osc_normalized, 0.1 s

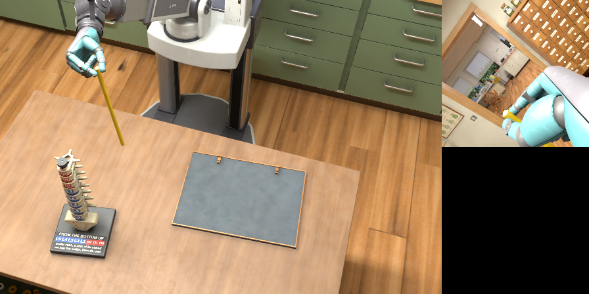R 752 41 650, 54 84 -2, 84 -54 -9, 0, tips 16 39 122, 17 59 121, 7 32 70, -8 28 64, -17 31 56. Base. Camera 1570 564 1615, -58 -15 -80, -29 96 3

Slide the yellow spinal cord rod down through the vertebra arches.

[0.062, -0.113, 0.077, -0.008, -0.022, -0.043, 1.00, 0.000, 0.000, 0.000, 0.000, 0.000, 0.000, 0.000, 0.000, 0.000, 0.000, 0.000, 0.000, 0.000, 0.000, 0.000, 0.000, 0.000, 0.000]
